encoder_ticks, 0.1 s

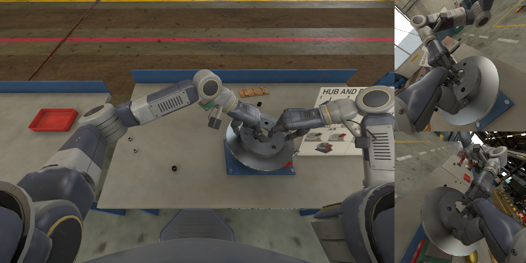R joints 80 51 -64 98 98 -101 -66, 380 -284 187, 3 17 -98, 16 97 18, 21, tips 15 24 124, 15 74 125, 6 45 63, -10 42 56, -22 41 51. L joints 6 67 -73 82 88 -61 -33, 397 -172 187, -3 -17 -98, 16 97 -18, 21, tips 15 -23 124, 15 -73 125, 6 -44 63, -10 -42 56, -22 -42 51. Torso joints 627. Base. Head 0 57. Camera 107 -4 654, 54 0 -84, 0 -100 0
2964,2633,1325,3161,3168,894,1295,21,15,24,124,15,74,125,6,45,63,-10,42,56,-22,41,51,2112,2805,1213,2983,3048,1358,1673,21,15,-23,124,15,-73,125,6,-44,63,-10,-42,56,-22,-42,51,627,0,0,2048,2049,2699

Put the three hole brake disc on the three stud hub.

2971,2616,1314,3159,3154,896,1279,6,20,69,101,24,23,99,6,45,63,-10,43,56,-21,41,51,2117,2790,1208,2984,3041,1367,1664,5,20,-68,102,24,-24,100,6,-44,63,-10,-42,57,-22,-42,51,628,0,0,2048,2049,2699
